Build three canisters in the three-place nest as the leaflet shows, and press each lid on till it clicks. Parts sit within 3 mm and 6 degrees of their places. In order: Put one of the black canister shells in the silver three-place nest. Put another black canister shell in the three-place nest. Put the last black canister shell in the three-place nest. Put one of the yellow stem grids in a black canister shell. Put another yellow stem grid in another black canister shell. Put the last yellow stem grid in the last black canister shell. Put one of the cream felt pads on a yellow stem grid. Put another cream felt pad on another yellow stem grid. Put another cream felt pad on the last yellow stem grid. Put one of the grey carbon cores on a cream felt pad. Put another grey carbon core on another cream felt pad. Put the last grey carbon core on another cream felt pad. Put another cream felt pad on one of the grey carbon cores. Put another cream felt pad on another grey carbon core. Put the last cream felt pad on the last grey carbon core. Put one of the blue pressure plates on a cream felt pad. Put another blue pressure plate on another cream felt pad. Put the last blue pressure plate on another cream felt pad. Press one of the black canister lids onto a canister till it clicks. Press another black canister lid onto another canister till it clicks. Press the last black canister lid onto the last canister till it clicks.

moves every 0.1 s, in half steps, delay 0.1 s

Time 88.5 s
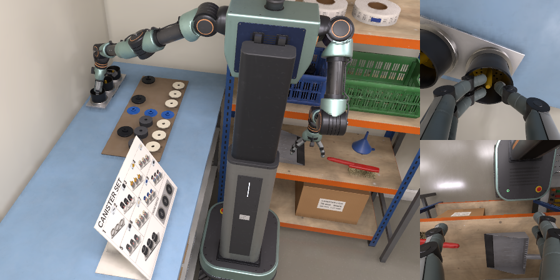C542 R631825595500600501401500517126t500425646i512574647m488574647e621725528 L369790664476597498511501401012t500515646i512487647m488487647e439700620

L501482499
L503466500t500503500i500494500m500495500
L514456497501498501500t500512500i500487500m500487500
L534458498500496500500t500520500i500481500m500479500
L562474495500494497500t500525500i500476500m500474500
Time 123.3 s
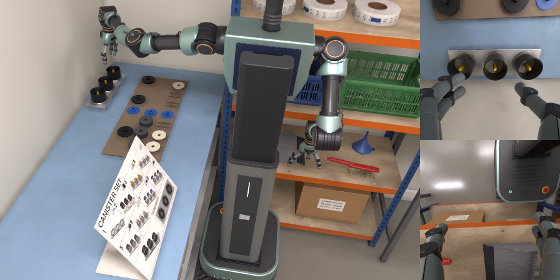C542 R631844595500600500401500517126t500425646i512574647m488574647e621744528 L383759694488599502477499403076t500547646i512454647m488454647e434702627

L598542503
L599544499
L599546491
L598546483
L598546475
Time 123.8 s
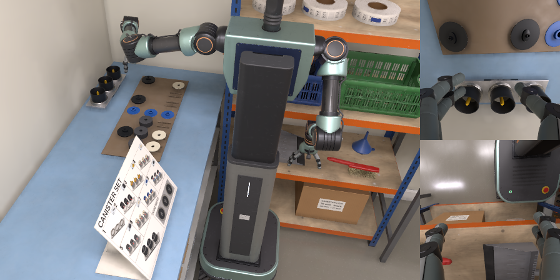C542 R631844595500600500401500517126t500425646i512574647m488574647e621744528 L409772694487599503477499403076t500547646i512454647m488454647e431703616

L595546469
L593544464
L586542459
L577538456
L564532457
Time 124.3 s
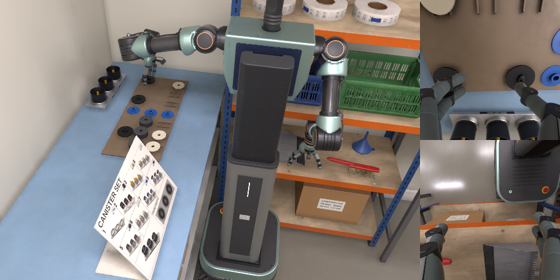C542 R631844595500600501401500517126t500425646i512574647m488574647e621744528 L433784686488599503477500403076t500547646i512454647m488454647e428700610

L550524463
L534516472
L519506485
hold
L501498499
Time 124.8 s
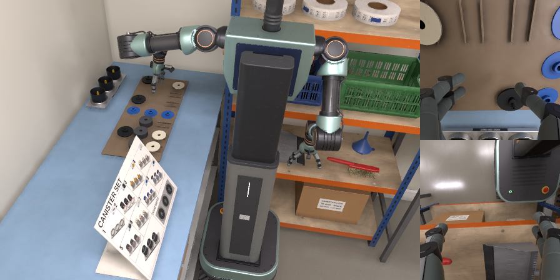C542 R631844595500600501401500517126t500425646i512574647m488574647e621744528 L442789679488599503477500403076t500547646i512454647m488454647e428697609

hold
hold
hold
B498500500
B491500500
B481500500
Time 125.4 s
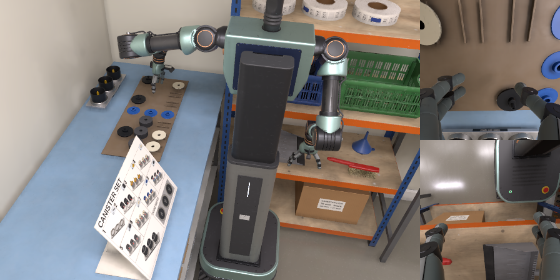C542 R631844595500600500401500517126t500425646i512574647m488574647e621744528 L442789679488599503477500403076t500547646i512454647m488454647e428697609

B471499500
B461499499
B453499499
B446499499
B440499500
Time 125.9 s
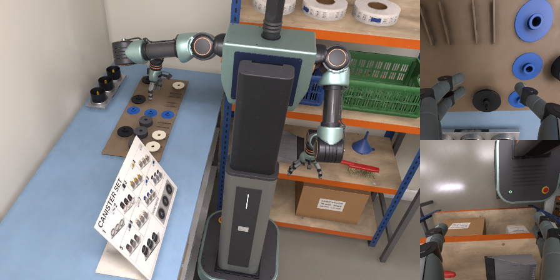C542 R628844575500600500401500517126t500425646i512574647m488574647e619744511 L440789660488599503476500403076t500547646i512454647m488454647e425696593

B436499500
B432498499
B429498499
B431499499
B432499499
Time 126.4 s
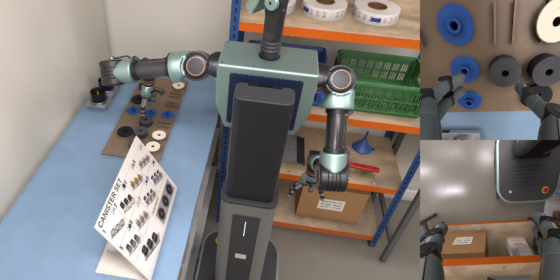C542 R623844540500600501401500517126t500425646i512574647m488574647e614744477 L435789625488599503476500403076t500547646i512454647m488454647e420697558

B433499499
B438499500
B442499500
B450499499
B457499499
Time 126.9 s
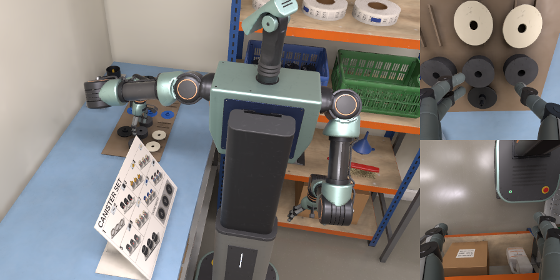C542 R618844507500600501402500517126t500425646i512574647m488574647e608744443 L429789592488599503476500403076t500547646i512454647m488454647e415697525

B466499500
B476499500
B485499500
hold
hold
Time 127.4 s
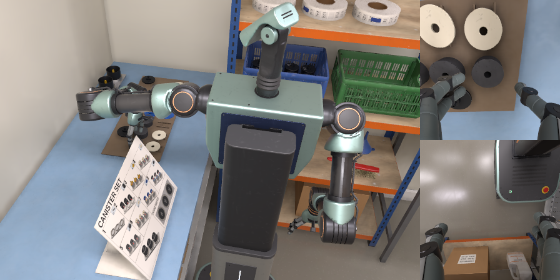C542 R616844493500600501402500517126t500425646i512574647m488574647e606744427 L428789578488599503476500403076t500547646i512454647m488454647e413697509

hold
hold
hold
hold
L500502497
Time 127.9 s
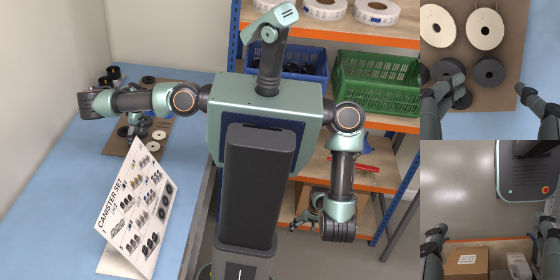C542 R616844494500600500402500517126t500425646i512574647m488574647e606744426 L428789579488599503476500403076t500547646i512454647m488454647e413697509

L500508500
L499508501
L499506501
L501502499
hold
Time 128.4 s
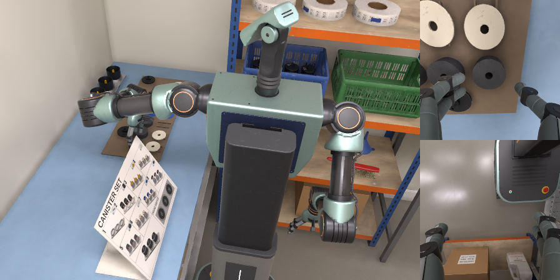C542 R616844493500600501402500517126t500425646i512574647m488574647e606744426 L427791579488599503476500403076t500547646i512454647m488454647e414702507

hold
L501510499500498500500
L500524500t500496500i500504500m500503500
L501534499t500495500i500505500m500504500
L501534499501500501500
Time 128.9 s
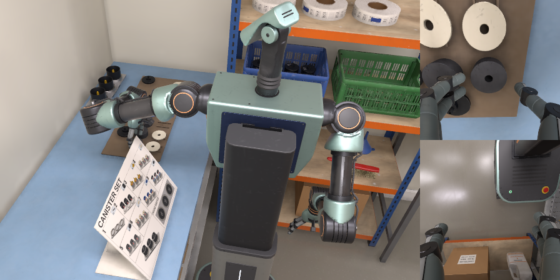C542 R616844493500600501402500517126t500425646i512574647m488574647e606744426 L427795579489599502477500403073t500546646i512456647m488455647e415708505

L504526499t500495500i500505500m500504500
L503516500t500495500i500505500m500505500
L501508499i500505500
L501502499t500495500i500505500m500505500
Lt500495500i500499500m500505500
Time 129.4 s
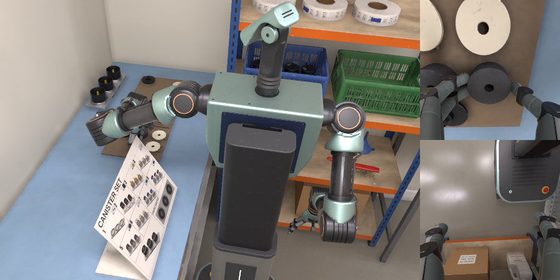C542 R616844493500600501402500517126t500425646i512574647m488574647e606744426 L427800579488599503477500403060t500539646i512462647m488462647e420718503

Lt500501500i500499500m500505500
Lt500498499i500503499m500502499
Lt500496499i500506499m500503499
Lt500494499i500505499
Li500503500
hold
L500498500m500503500
Li500504500
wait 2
L497484503
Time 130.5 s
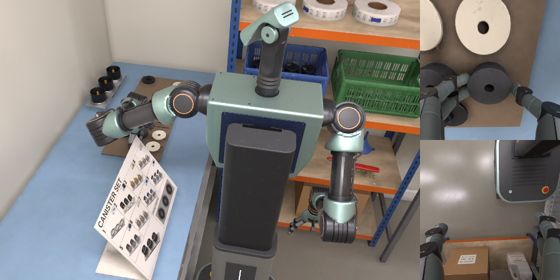C542 R616844493500600501402500517126t500425646i512574647m488574647e606744426 L427801579488599503477500403059t500538645i512462646m488463647e420718503

L489472506
L466466514500504500500
L445466521
L422466523500506500500
L408466523500508500500
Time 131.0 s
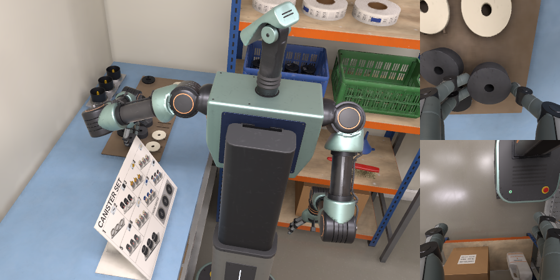C542 R616844493500600501402500517126t500425646i512574647m488574647e606744426 L420795582488599503475500403059t500538645i512462647m488463647e416710506

L399466517500508500500
L398466510500508500500
L398466502501510501500
L397466495501510501500
L396466485500508503500
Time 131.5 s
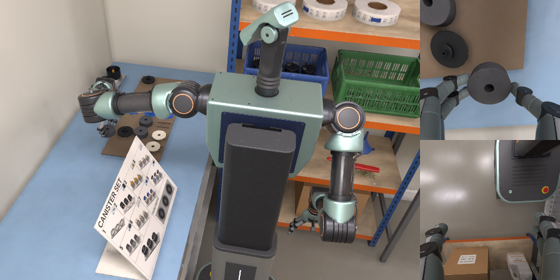C542 R616844493500600501402500517126t500425646i512574647m488574647e606744426 L394786586489599504468500405059t500538645i512462647m488463647e413699510

L398468479500508503500
L397468472501510501500
L404472465500508500500
L414474461499506501500
L430480462499506501500
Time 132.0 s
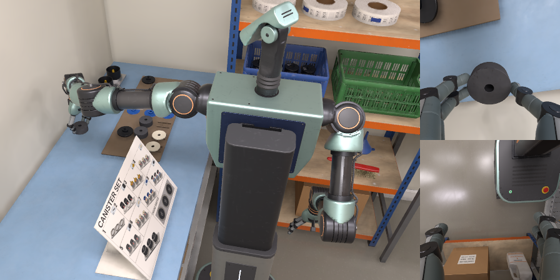C542 R616844493500600501402500517126t500425646i512574647m488574647e606744426 L366778580489599505460501408059t500538645i512462647m488463647e413696513

L447482465500506503500
L465488473
L482492484499502501500
L497496494
hold
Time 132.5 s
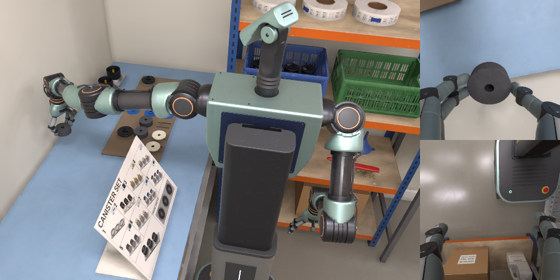C542 R616844493500600501402500517126t500425646i512574647m488574647e606744426 L353775572489599506457500410059t500538645i512462647m488463647e414698514

hold
B501500500
B507497500
L501496499 B518491500
B532485500
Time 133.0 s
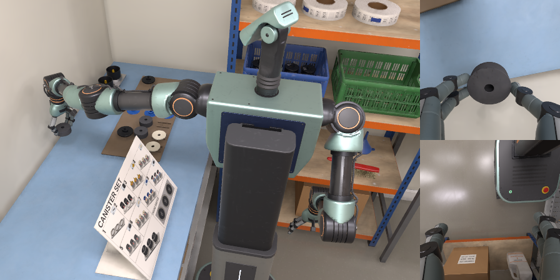C542 R616844494500600501402500517126t500425646i512574647m488574647e606744427 L353775572489599505456500410059t500538645i512462647m488463647e415698515

B543479501
B551476501
B556473501
B556474500
B553475500
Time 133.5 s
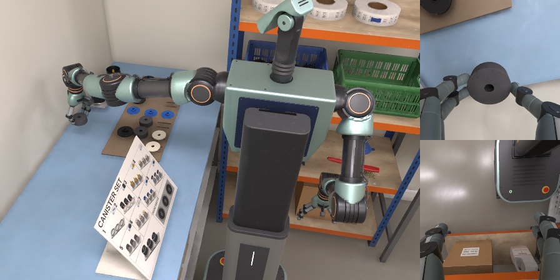C542 R631845515500600501401500517126t500425646i512574647m488574647e622744448 L368775593489599505457500410059t500538645i512462647m488463647e429698536

B547478501
B537483501
B526488500
B513494500
B508500500
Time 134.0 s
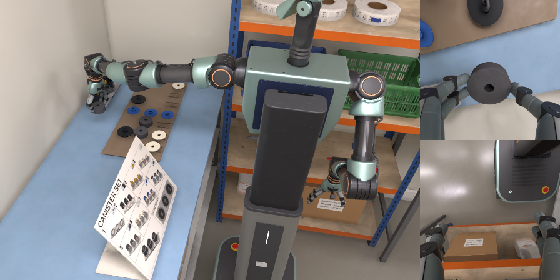C542 R646845536500600500401500517126t500425646i512574647m488574647e635744468 L382775614488599505457499410059t500538645i512462647m488463647e443698556

B514507500
L500498497501500499500 B526513500
B539519501
B549523501
B554525500
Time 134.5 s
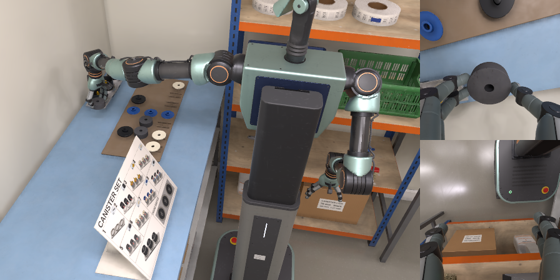C542 R643844545500600501401500517126t500425646i512574647m488574647e633744480 L379774622489599506457501410059t500538645i512462647m488463647e441698567

B557526500
B555526501
B549523501
B541520500
B532515500
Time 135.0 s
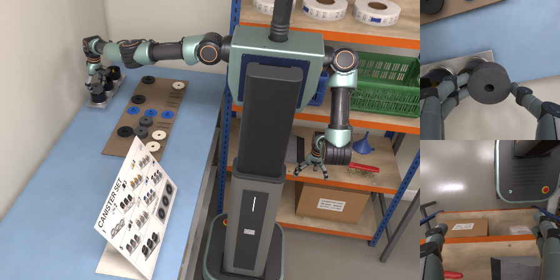C542 R634844578500600500401500517126t500425646i512574647m488574647e625744510 L370776655489599505457500410059t500538645i512462647m488463647e432698597

B519509500
hold
hold
hold
hold
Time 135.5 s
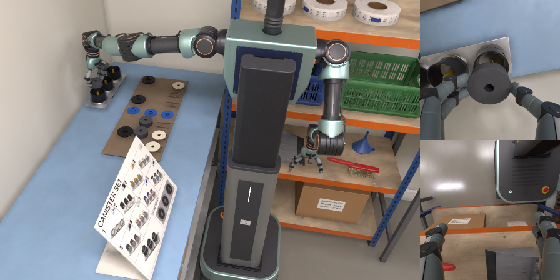C542 R632844587500600500401500517126t500425646i512574647m488574647e622744520 L368775665489599505457500410059t500538645i512462647m488463647e430697607

hold
hold
hold
hold
hold
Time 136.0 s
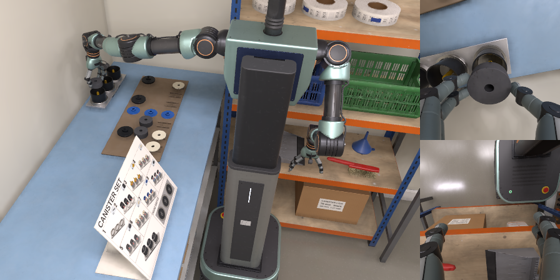C542 R632844587500600500401500517126t500425646i512574647m488574647e622744520 L368775664489599505457500410059t500538645i512462647m488463647e430698607

hold
L503506497
L503516500
L504518501
L503512500
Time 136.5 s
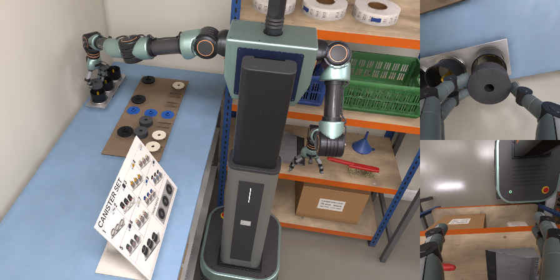C542 R632844587500600501401500517126t500425646i512574647m488574647e622744520 L368776664489599505457500410059t500538645i512462647m488463647e430700607

L503504497
hold
hold
hold
L501508499
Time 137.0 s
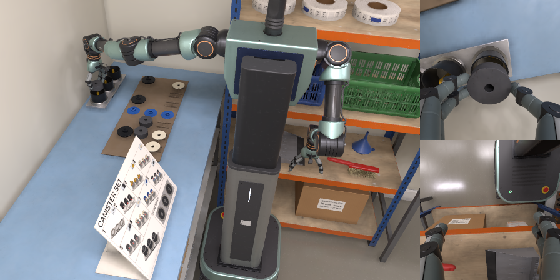C542 R632844587500600501401500517126t500425646i512574647m488574647e622744520 L368779664489599506457500410059t500538645i512462647m488463647e431701608

L501520499
L503530500
L503530500
L504524499
L504514499t500497500i500503500m500502500
